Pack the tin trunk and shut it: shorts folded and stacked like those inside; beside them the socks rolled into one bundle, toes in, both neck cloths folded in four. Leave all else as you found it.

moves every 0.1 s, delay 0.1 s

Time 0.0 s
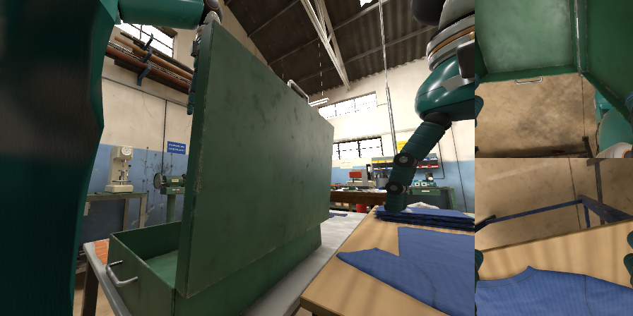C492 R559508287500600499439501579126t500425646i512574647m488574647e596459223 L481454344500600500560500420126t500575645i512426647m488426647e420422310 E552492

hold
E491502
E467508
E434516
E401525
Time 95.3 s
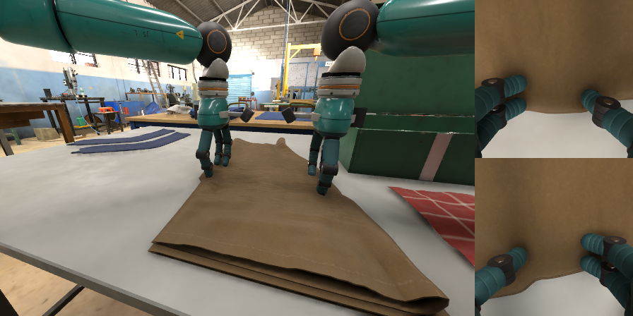C520 R539538321500600501531499595049t500467645i512532646m488532647e606479288 L488538337500600501469501405051t500534645i512467646m488466647e421474302 E500520

Rt500505499i500496499m500495499 Lt500493499i500505499m500505499
Rt500511498i500492499m500491498 Lt500486497i500511498m500511498
Rt500515497i500489498m500489498 Lt500479495i500516497m500516497
Rt500514497i500488498m500488498 Lt500482495i500515497m500515497
Lt500490498m500510499
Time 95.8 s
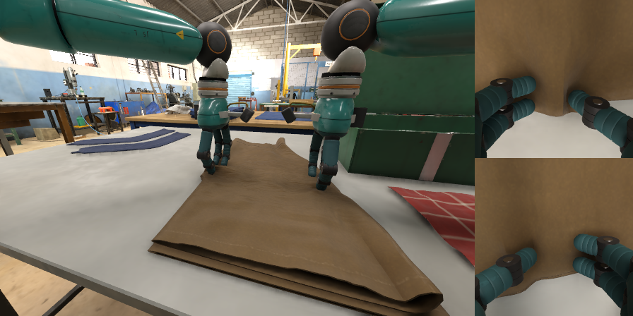C520 R539538321500600501531499595028t500478643i512524645m488523645e606479288 L488538337500600501469501405023t500518642i512479644m488478644e421474302 E500520

Rt500504500i500495500 Lt500497500i500505500
Rt500499501i500500501m500500501 Lt500503502i500499501m500500501
Rt500493503i500505502m500505502 Lt500509503i500494502m500494502
Rt500490503i500507502m500508502 Lt500512504i500491503m500491503
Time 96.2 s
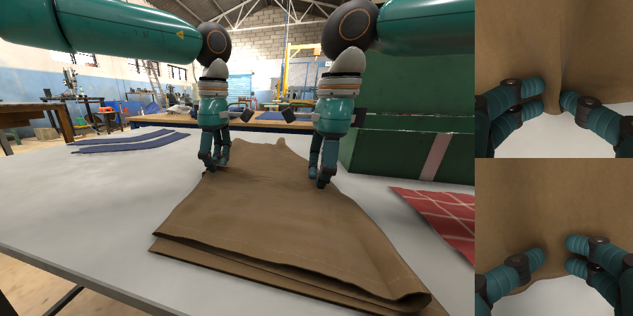C520 R539538321500600501531499595018t500483643i512518645m488518645e606479288 L488538337500600501469501405014t500515642i512484644m488483644e421474302 E500520

Lt500510503i500491502m500492502
Rt500495501i500504501 Lm500493501
hold
Lt500502500m500496501
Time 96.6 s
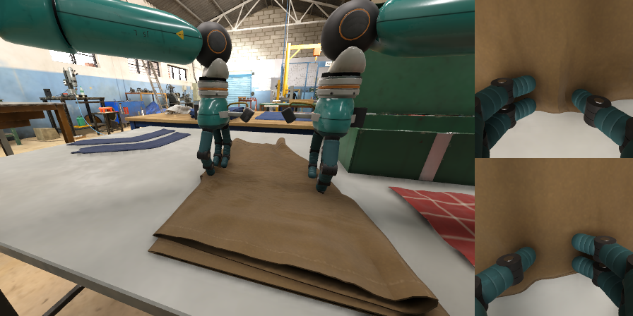C520 R539538321500600501531499595033t500475645i512524646m488524646e606479288 L488538337500600501469501405033t500525645i512475646m488475646e421474302 E500520

Ri500499500 Lt500501500m500498500
Rt500506499i500495499m500496500 Lt500494498i500504499m500504499
Rt500512497i500491498m500492498 Lt500487496i500509498m500510498
Rt500516495i500488497m500488497 Lt500481493i500514496m500514496
Rt500514495i500488497m500488497 Lt500481493i500515496m500515496
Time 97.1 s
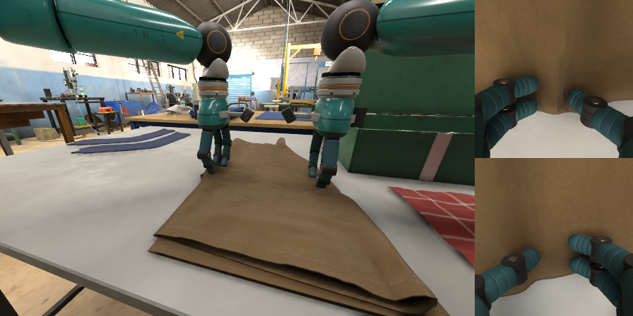C520 R539538321500600501531499595020t500482644i512519645m488520645e606479288 L488538337500600501469501405021t500518643i512480645m488480645e421474302 E500520

Rt500508497 Lt500486495i500512497m500513497
Rt500503500i500496500m500496500 Lt500493498m500508498
Rt500499502i500499501m500499501 Lt500498501i500504500m500504500
Rt500500502 Lt500500502m500501501
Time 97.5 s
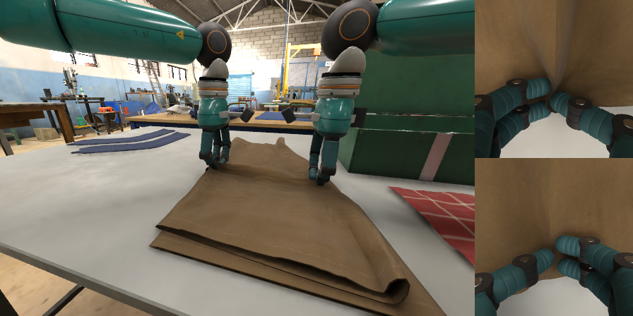C520 R539538321500600501531499595001t500492641i512510644m488510643e606479288 L488538337500600501469501405000t500505639i512490643m488491643e421474302 E500520

Rt500502500i500498500m500498500 Li500502500
Rt500504499i500496499m500496499 Lt500497500i500504499m500503500
Rt500508497i500493498m500493498 Lt500494498i500507498m500505498
Rt500509496i500492497m500492497 Lt500491496i500509497m500507497
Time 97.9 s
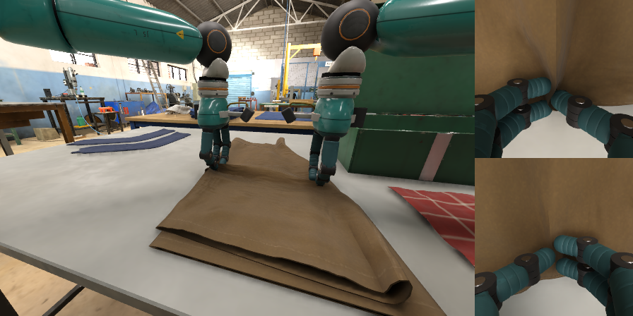C520 R539538321500600501531499595000t500493641i512508644m488508644e606479288 L488538337500600501469501405000t500506641i512490644m488492644e421474302 E500520

Rt500513494i500489496m500489496 Lt500486493i500514495m500512495
Rt500515492i500487494m500488495 Lt500483491i500516493m500514494
Rt500515492i500487494m500487495 Lt500481489i500518492m500516493
Rt500515491i500486493m500487494 Lt500481488m500517492
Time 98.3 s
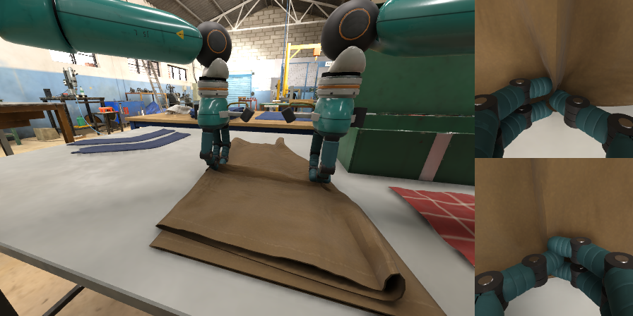C520 R539538321500600501531499595000t500500639i512503642m488502642e606479288 L488538338500600501469501405000t500504641i512491644m488492644e421474302 E500520

Rt500515491 Lt500481488i500518491
Rt500516490i500485492m500487493 Li500518491
Ri500485493 Lt500480488
hold
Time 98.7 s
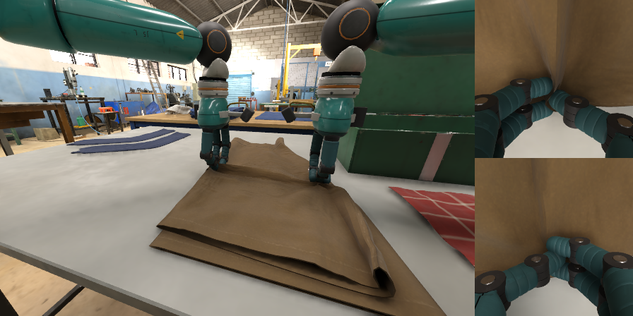C520 R539538321500600501531499595000t500502639i512502643m488500642e606479288 L488538338500600501469501405000t500504641i512492644m488493644e421474302 E500520

Lm500517492
Rt500516490i500485492m500487493
Li500519491
hold
Ri500485492m500486493
hold
Lt500482489i500517491m500516492
Rt500510494i500490495m500492496 Lt500487493i500513494m500511495
Rt500497501i500501500m500502501 Lt500491496i500510496m500508497
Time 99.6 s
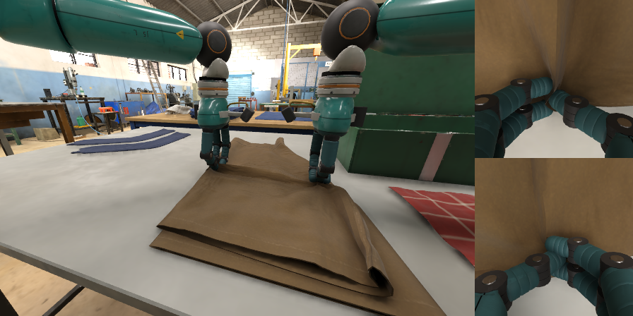C520 R539538321500600501531499595000t500502640i512501643m488500643e606479288 L488538337500600501469501405000t500504642i512492645m488493644e421474302 E500520

Rt500488505i500509503m500510503 Lt500493497i500507497m500506498
Rt500486505i500510503m500510503 Lt500495498i500506498m500505498
Rt500485506i500510503 Lt500497499i500505498m500504499
Rt500490503i500507501m500507501 Lt500498499i500504498m500503499
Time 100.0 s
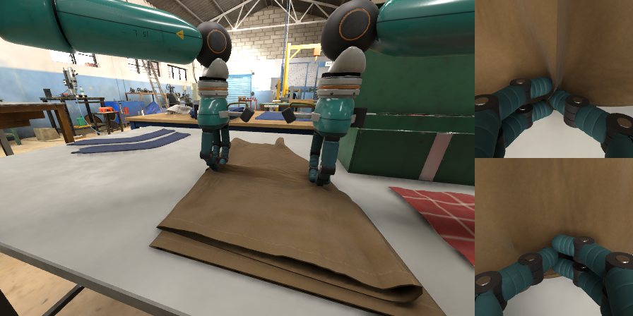C520 R539538321500600501531499595000t500492644i512508646m488508645e606479288 L488538337500600501469501405000t500505642i512491645m488493645e421474302 E500520

Rt500496501m500504501 Lt500500501i500502499m500501499
Rt500498500 Lt500505502i500499501m500497501
Lt500508502i500496501m500495501
Lt500508502i500496501
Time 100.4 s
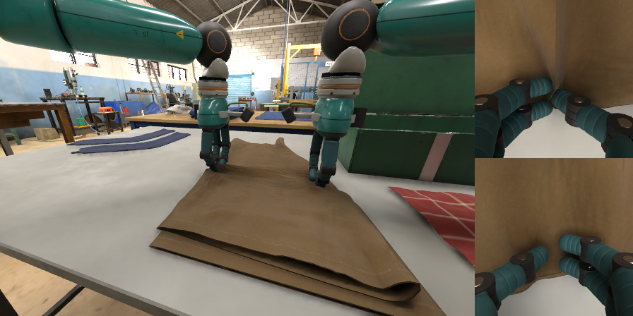C520 R539538321500600501531499595009t500486645i512513646m488512646e606479288 L488538337500600501469501405000t500508644i512490646m488491645e421474302 E500520

Rm500501500 L500501500t500507502i500496501m500496501
Rt500496500i500503500m500504500 Lt500508501i500495501m500494501
Lt500507501i500495501m500494501
Rt500496500m500503500 Li500495501m500494501
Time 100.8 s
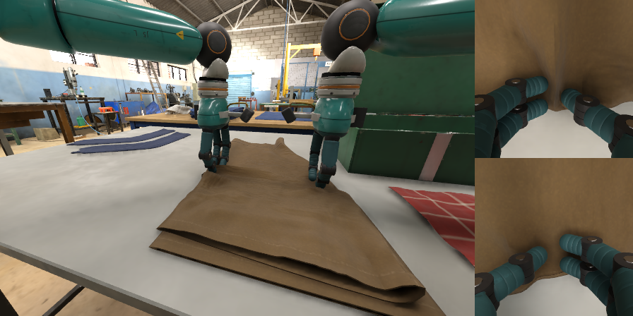C520 R539538321500600501531499595012t500484645i512514646m488514646e606479288 L488538337500600501469501405013t500517645i512486646m488486646e421474302 E500520

hold
Rt500495500i500503500m500503500 Lt500504500i500494500m500494501
Rt500496501 Lt500504500
Rt500494501i500505501m500505501 Lt500506500i500493500m500493500
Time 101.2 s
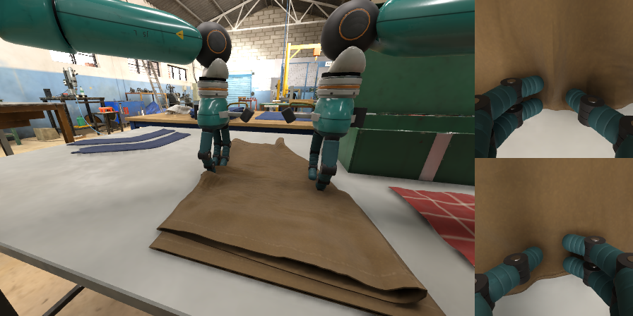C520 R539538321500600501531499595019t500480645i512516646m488516646e606479288 L488538337500600501469501405021t500520646i512482647m488482647e421474302 E500520

Rt500497500m500504500 Li500494500m500494500
Rt500495500i500505500m500505500 Lt500506500i500493500m500492500
Ri500504500m500504500 Lt500505500i500494500
hold
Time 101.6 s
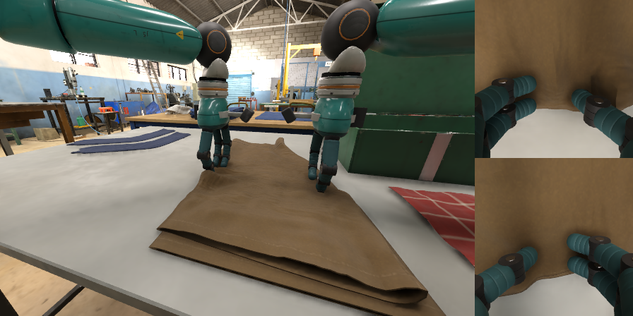C520 R539538321500600501531499595028t500476645i512521646m488521646e606479288 L488538337500600501469501405033t500526645i512475646m488475647e421474302 E500520

Lt500497500i500502500m500502500
Lt500488497i500509498m500510498
Lt500479493i500516496m500516496
Rt500497500i500503500m500503500 Lt500479492i500517495m500517495
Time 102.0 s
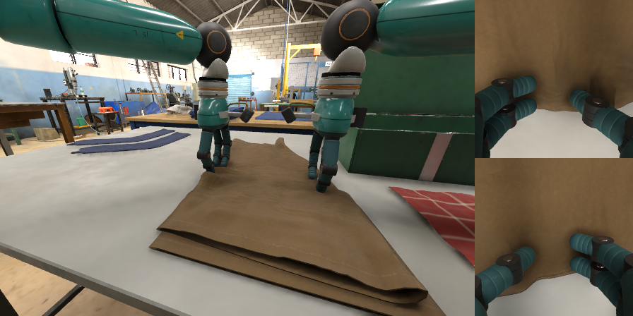C520 R539538321500600501531499595031t500474646i512522646m488522646e606479288 L487538337500600501469501405024t500520644i512479645m488479646e421474302 E500520

Lt500491497i500508498m500507498
Lt500509504i500494502m500494502
Ri500502500 Lt500519506i500486504m500485504
Lt500518505i500487503
